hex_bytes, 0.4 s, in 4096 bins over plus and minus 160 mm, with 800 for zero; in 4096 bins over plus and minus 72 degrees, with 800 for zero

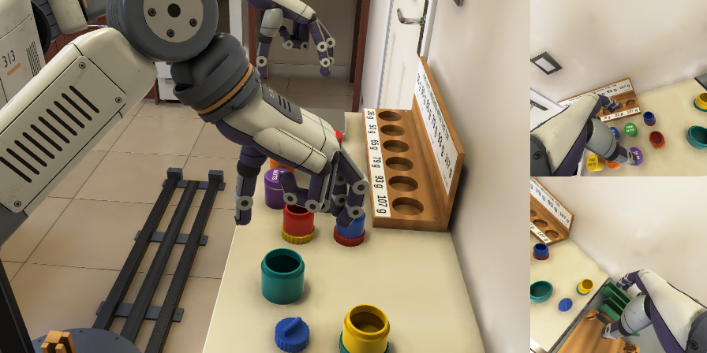R 25 299 404, 0 100 0, 100 0 4, 81, tips 15 0 126, 24 95 126, 6 97 125, -10 40 65, -21 39 59. L 43 298 783, 3 97 -23, -99 0 -12, 89, tips 15 3 125, 24 -100 126, 6 -101 125, -10 -40 66, -22 -39 60. Base. Camera 582, 0 54 84, 100 0 0

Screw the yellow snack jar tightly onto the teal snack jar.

95BABEC368008008001B88007FA8017FF8038088007E680080080080B7FB800806A1B928C788469FB766050800800800800800800800800800800800800800800800800800800
